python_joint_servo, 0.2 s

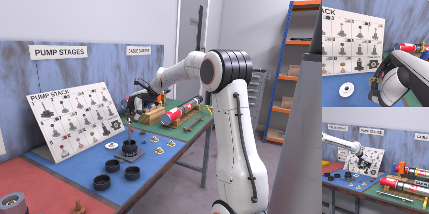R joints 19 15 92 24 47 -35, 727 -85 914, 9 36 -93, 98 -18 3, 3, tips 24 49 155, 25 84 156, 9 62 97, -14 58 86, -31 57 78. Torso joints 307. Camera -103 382 1281, 75 -60 -30, -62 -79 3
arm.servo_j([0.328, 0.270, 1.597, 0.417, 0.824, -0.608])
arm.gripper.move(0.003)
arm.move_thumb(0.024, 0.049, 0.155)
arm.move_index(0.025, 0.084, 0.156)
arm.move_middle(0.009, 0.062, 0.097)
arm.move_ring(-0.014, 0.058, 0.086)
arm.move_little(-0.031, 0.057, 0.078)
torso.move(0.307)

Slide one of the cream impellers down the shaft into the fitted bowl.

arm.servo_j([0.342, 0.203, 1.582, 0.365, 0.967, -0.667])
arm.gripper.move(0.000)
arm.move_thumb(0.025, 0.052, 0.154)
arm.move_index(0.026, 0.080, 0.155)
arm.move_middle(0.009, 0.063, 0.094)
arm.move_ring(-0.015, 0.059, 0.084)
arm.move_little(-0.031, 0.058, 0.075)
